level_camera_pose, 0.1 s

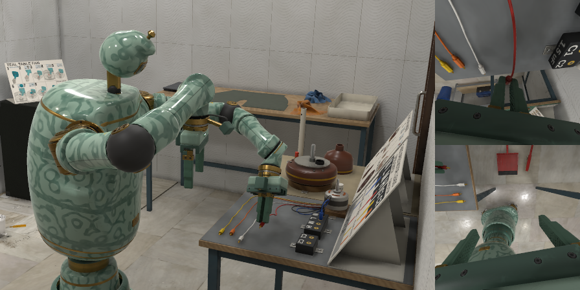R -45 444 1207, 0 100 0, -18 0 -98, 110. L 149 628 1360, -13 83 -54, 80 -23 -56, 10. Base. Camera 1519, 1 29 96, 100 -3 0
R489611552500600500482500402110 L537657590487583446580477444010 B500500500

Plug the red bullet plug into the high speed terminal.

L544653592497590457562468429000
